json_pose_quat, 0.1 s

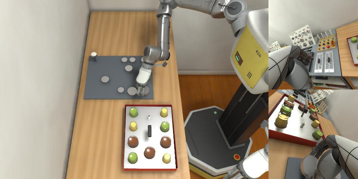R 562 -171 57, 0 0 -100, 68 74 0, 53, tips 13 14 134, 26 82 135, 7 83 135, -11 44 64. L 384 448 362, 0 0 -100, -95 -30 0, 104, tips 9 10 133, 25 -112 135, 6 -113 135, -11 -113 131. Base. Camera 809 595 1268, -13 -54 -83, -97 24 0
{"right": {"position": [0.562, -0.171, 0.057], "rotation": [0.000, 0.363, 0.932, 0.001], "gripper": 0.053, "thumb": [0.013, 0.014, 0.134], "index": [0.026, 0.082, 0.135], "middle": [0.007, 0.083, 0.135], "ring": [-0.011, 0.044, 0.064]}, "left": {"position": [0.384, 0.448, 0.362], "rotation": [0.001, 0.805, -0.593, 0.000], "gripper": 0.104, "thumb": [0.009, 0.010, 0.133], "index": [0.025, -0.112, 0.135], "middle": [0.006, -0.113, 0.135], "ring": [-0.011, -0.113, 0.131]}, "base": [0.000, 0.000, 0.000]}

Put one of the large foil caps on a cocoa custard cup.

{"right": {"position": [0.573, -0.146, 0.097], "rotation": [0.000, 0.361, 0.932, 0.000], "gripper": 0.038, "thumb": [0.014, 0.028, 0.133], "index": [0.025, 0.076, 0.134], "middle": [0.007, 0.076, 0.133], "ring": [-0.011, 0.045, 0.061]}}
